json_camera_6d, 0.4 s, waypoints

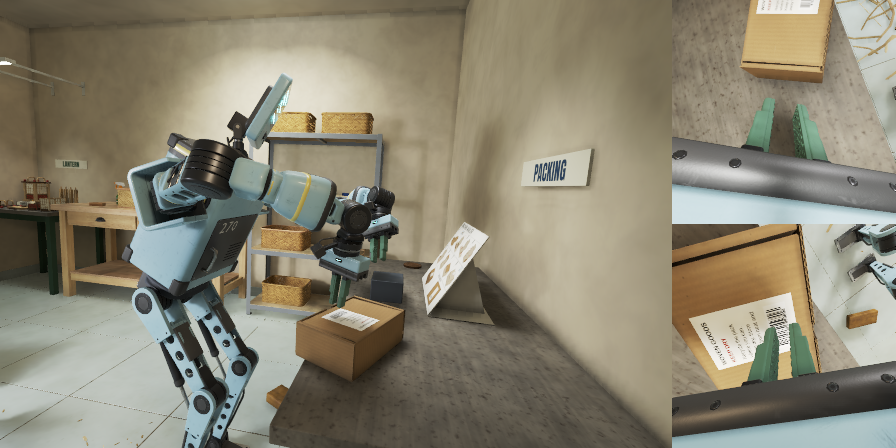R 4 183 767, -16 97 21, -79 -25 56, 13. L 125 99 945, -10 87 -48, -73 26 63, 22. Base. Camera 391, 5 -99 -12
{"right": {"position": [0.004, 0.183, 0.767], "rotation": [-0.597, 0.073, -0.799, -0.786, -0.252, 0.564], "gripper": 0.013}, "left": {"position": [0.125, 0.099, 0.945], "rotation": [-0.671, -0.414, -0.615, -0.734, 0.259, 0.628], "gripper": 0.022}, "base": [0.000, 0.000, 0.000]}

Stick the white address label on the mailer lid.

{"right": {"position": [-0.034, 0.137, 0.709], "rotation": [-0.597, 0.072, -0.799, -0.786, -0.253, 0.565], "gripper": 0.075}, "left": {"position": [0.171, 0.080, 0.992], "rotation": [-0.671, -0.414, -0.615, -0.734, 0.259, 0.627], "gripper": 0.080}, "base": [0.000, 0.000, 0.000]}
